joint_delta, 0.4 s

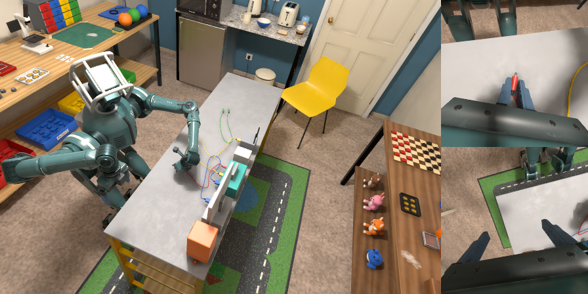R joints -5 124 31 107 -50 101 -148, 339 -340 262, 0 0 -100, 0 100 0, 110. L joints 97 9 -108 77 -56 103 -139, 389 54 16, -52 23 -82, 41 91 0, 14. Torso joints 247. Base. Camera 845 -766 1160, -19 67 -72, 92 38 11

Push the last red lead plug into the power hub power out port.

R500500500499500500500500 L500499502501503499500486 B500500500
